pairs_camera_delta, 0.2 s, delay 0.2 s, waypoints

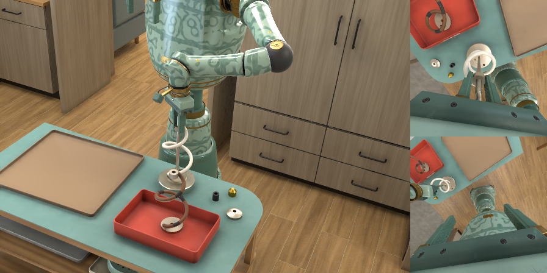R -202 -398 1685, -6 84 54, -75 -40 53, 110. L -84 -32 1654, -4 84 54, -50 -49 72, 26. Base. Camera 1108, 6 -84 -54

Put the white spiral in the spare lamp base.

R: position x=+0 y=+0 z=+0 rotation rx=-0.1 ry=+0.0 rz=+0.0 | L: position x=+0 y=+3 z=+2 grip=-11 | base forward=+0 left=+0 turn_left=+0.0
